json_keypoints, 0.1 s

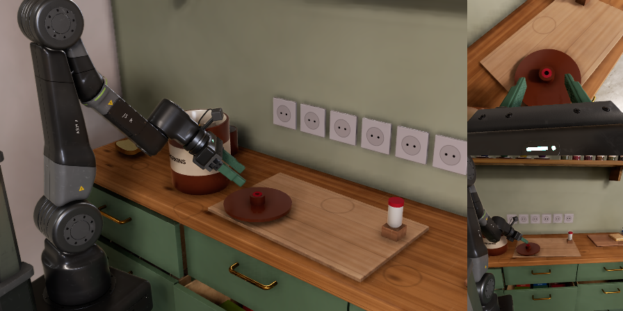R 411 -228 105, 39 -61 -69, -84 -54 0, 66. Camera -688 -934 718, 77 50 -40, 53 -85 -4
{"arm": {"points": [364.0, -154.9, 187.6, 447.2, -205.1, 105.0, 374.5, -251.7, 105.2]}}

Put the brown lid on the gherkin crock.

{"arm": {"points": [374.0, -172.1, 160.6, 457.1, -223.8, 78.9, 383.6, -269.3, 78.5]}}
